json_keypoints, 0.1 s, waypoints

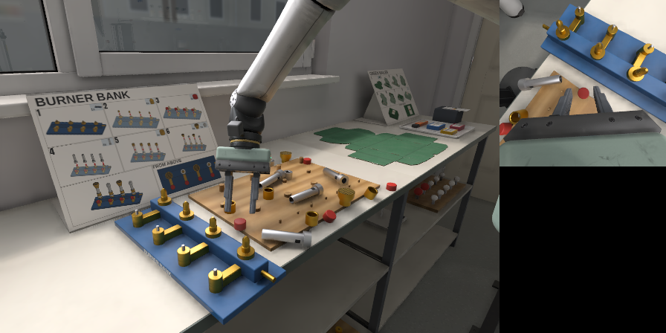R 465 -358 57, 24 41 -88, 87 -50 0, 40. Base. Camera 655 156 358, -35 -86 -36, -93 37 1
{"arm": {"points": [436.9, -407.7, 162.3, 439.3, -343.4, 56.7, 491.3, -373.6, 56.6]}, "base": [0.0, 0.0, 0.000]}

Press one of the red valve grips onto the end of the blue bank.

{"arm": {"points": [437.6, -407.3, 160.0, 439.9, -343.1, 54.3, 491.9, -373.4, 54.1]}, "base": [-0.1, -0.1, -0.001]}
